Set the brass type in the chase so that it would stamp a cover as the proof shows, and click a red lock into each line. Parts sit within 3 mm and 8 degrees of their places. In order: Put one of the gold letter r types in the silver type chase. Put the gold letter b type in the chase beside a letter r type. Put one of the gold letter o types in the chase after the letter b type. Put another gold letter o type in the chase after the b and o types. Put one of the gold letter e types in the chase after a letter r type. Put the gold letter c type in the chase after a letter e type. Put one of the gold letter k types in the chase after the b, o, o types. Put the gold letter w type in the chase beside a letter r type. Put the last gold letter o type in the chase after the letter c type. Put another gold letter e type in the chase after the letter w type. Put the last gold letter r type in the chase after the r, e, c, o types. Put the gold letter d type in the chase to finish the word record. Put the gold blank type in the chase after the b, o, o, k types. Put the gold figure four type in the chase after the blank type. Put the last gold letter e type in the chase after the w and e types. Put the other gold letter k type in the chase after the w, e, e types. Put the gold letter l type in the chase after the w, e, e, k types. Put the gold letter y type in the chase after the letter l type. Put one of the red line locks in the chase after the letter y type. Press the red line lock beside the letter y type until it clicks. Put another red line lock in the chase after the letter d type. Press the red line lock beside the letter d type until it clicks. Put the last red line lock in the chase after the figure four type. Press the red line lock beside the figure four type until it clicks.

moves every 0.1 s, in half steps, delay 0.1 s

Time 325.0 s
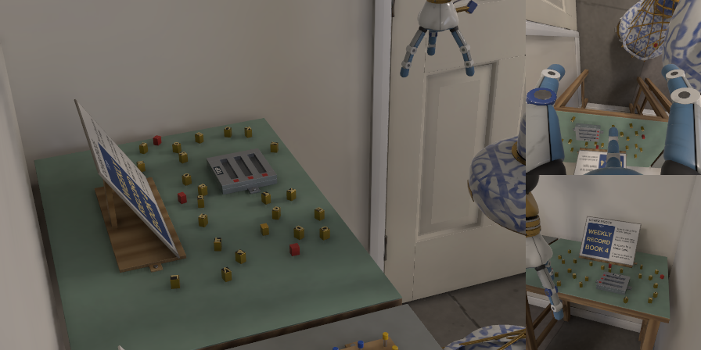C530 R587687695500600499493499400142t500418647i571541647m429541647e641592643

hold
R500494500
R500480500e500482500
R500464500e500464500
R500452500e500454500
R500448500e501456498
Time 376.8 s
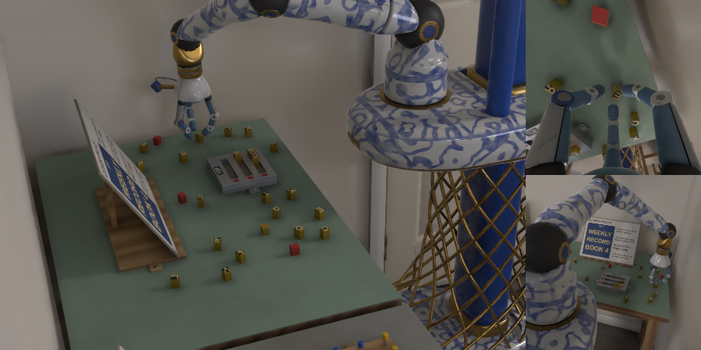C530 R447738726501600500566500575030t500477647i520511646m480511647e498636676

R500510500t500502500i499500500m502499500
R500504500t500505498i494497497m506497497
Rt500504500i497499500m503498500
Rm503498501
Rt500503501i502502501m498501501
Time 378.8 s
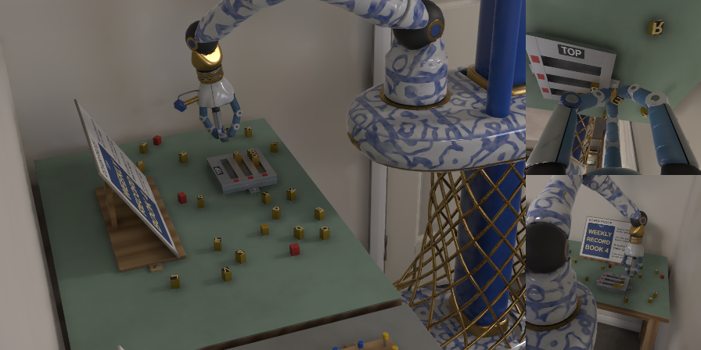C530 R468728697513599506494495600014t500487645i515507646m486506646e514619656

R526510461497472492500
R513506480499484494500
R506502489498492498500
hold
hold
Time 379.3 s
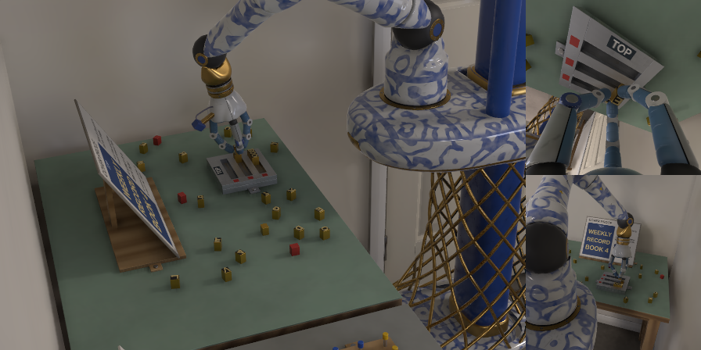C530 R475731688518598508469498595014t500487645i515507646m486506646e518617652

hold
hold
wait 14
R504508499500498498500
R506516499500494498500
R502518500
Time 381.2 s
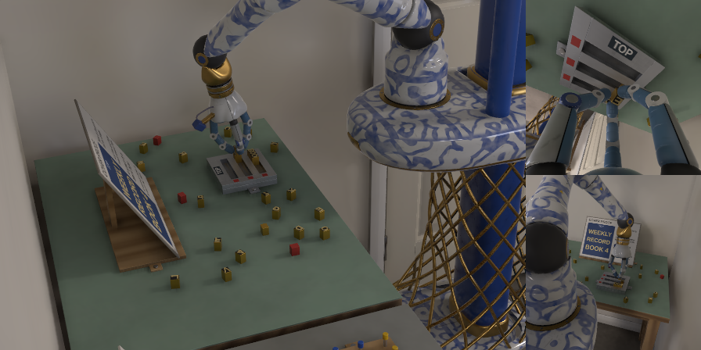C530 R475732688519598508468498595014t500487645i515507646m486506646e517618652

R500516502
R498514500
R498510498
R496506497501500504500
R496504499503500508500
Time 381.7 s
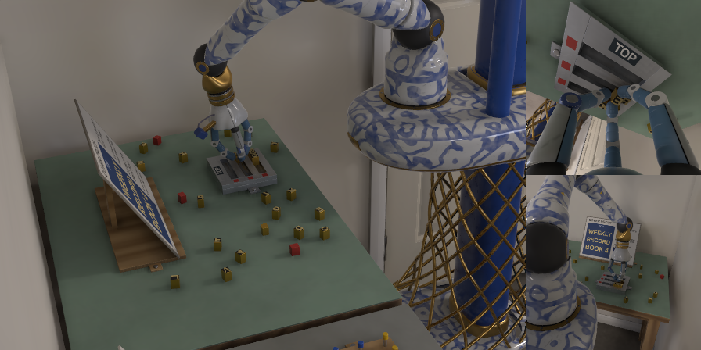C530 R475736688519598508467498594014t500487645i515507646m486506646e516620651

R502504500502500516500
R508506501500498526500
R510504501502498527500
R508502501505498521500
hold
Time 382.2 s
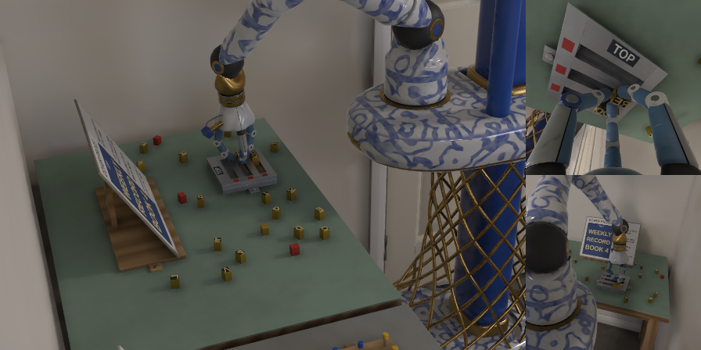C530 R475737688503599510467492594014t500487645i515507646m486506646e520614652

R502500500501500504500
hold
hold
hold
hold
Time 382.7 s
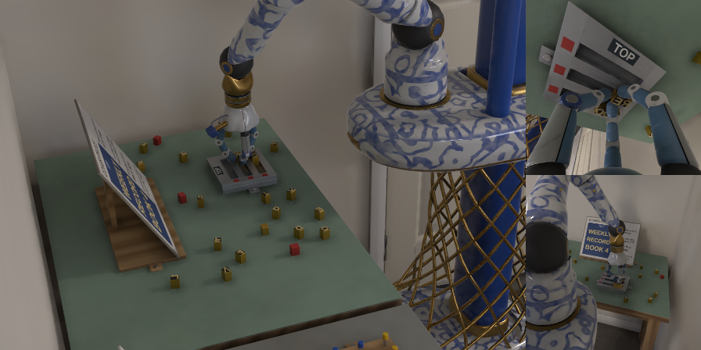C530 R476737688497599511468488594014t500487645i515507646m486506646e521613652

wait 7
Rt500499500i497500499m503500499
Rt500497501i499501500m500502500
Rt500494501i501503500m497503500
Rt500493502i502503501m496504501
Rt500495501m496504501
Ri501502500m496503501
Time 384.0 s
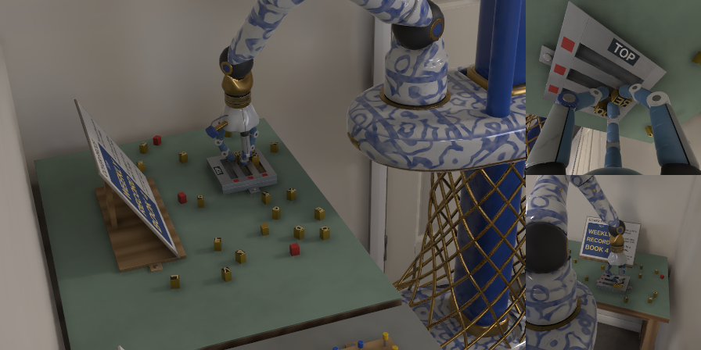C530 R476737688498599511468489594020t500482646i517509647m485508645e521613652

Ri500501500m495503502
Rm495503502
Rm495503502
Rm494503502
hold
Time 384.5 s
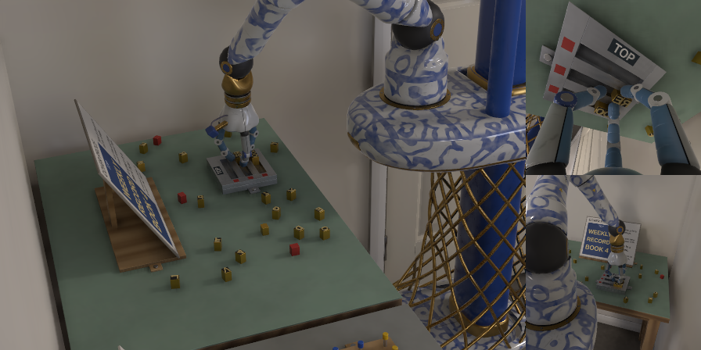C530 R476737688498599511468488594024t500480647i518511647m484510646e521613652

Rm494502502
Rm494502502
Rm493502503
hold
R502496502
R502490502m493502502
R502480502t500499500i501500500m492502502
R499472506500502500500
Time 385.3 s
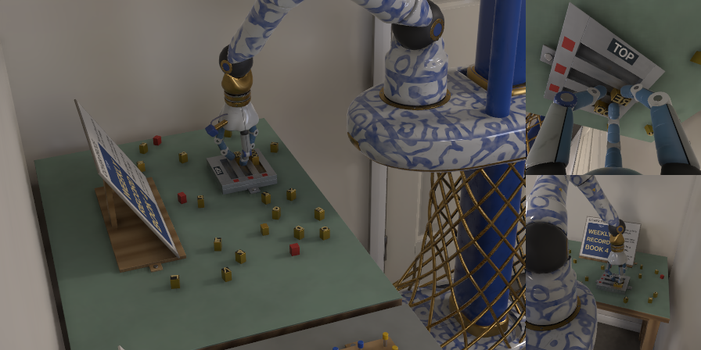C530 R476736688498599511468489594026t500480647i518511647m482511647e522612652

R497470518498508500500m497500500
R492478539496516501500m504499499
R486488567494524501500m505498498e475504533
R481494590494532501500e459514546
R477500604492538501500e449520561
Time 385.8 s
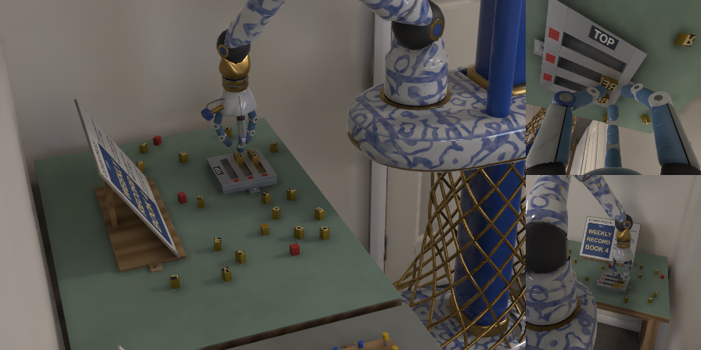C530 R474730696498600509478491597028t500479647i518511647m479512648e521610656

R476504610492540501500m501500500
R478508610492540501500m501500500
R481516600494538501500
R484520583496530501500
R487520559496522501500
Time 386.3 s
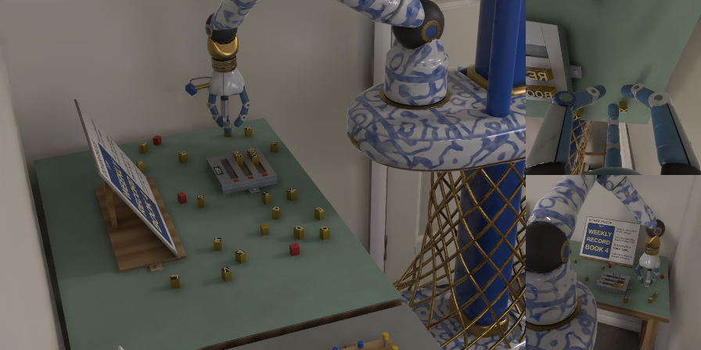C530 R467733725500600501515499599027t500479647i519511647m482511647e506619677

R493514535498514502500
R497506518
R499502506500502500500
hold
hold
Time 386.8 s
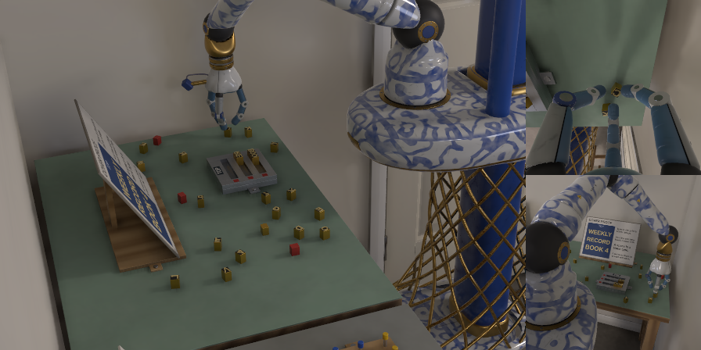C530 R466735732500600500524500597027t500479647i519511647m482511647e503622681

hold
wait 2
R500506498
R501514496
R500524498502500500500
R502526498t500503500i497498500m503498500
